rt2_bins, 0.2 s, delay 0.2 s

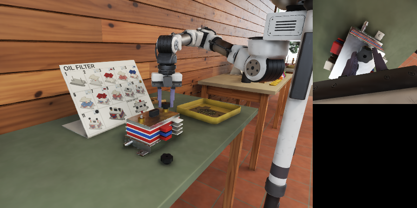R 522 224 124, 0 0 -100, -74 -67 0, 35. Base. Camera 96 832 346, 59 -76 -29, -79 -62 2

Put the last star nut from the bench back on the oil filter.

0 128 128 128 128 128 128 139 128 128 128
